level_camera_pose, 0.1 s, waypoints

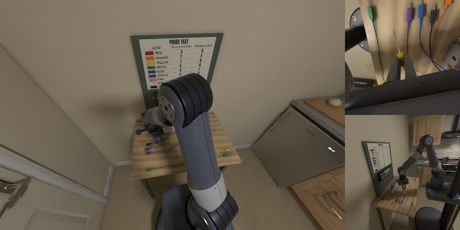R -83 624 379, 13 99 -5, -47 10 88, 12. Base. Head -8 45. Camera 1609, 0 71 71, 100 0 0
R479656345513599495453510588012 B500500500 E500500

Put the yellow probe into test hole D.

R486644357541589519435514575000
